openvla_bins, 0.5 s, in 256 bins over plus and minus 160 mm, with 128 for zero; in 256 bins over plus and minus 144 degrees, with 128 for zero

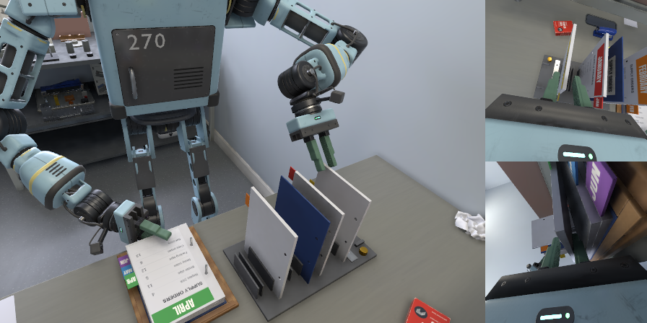R -181 183 719, 92 32 -24, -10 76 64, 24. L 194 6 714, 31 95 -3, -86 27 -44, 26. Base. Camera 1385, 7 -79 -61

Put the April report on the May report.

98 119 137 128 128 128 55 137 155 127 128 128 128 0 128 128 128
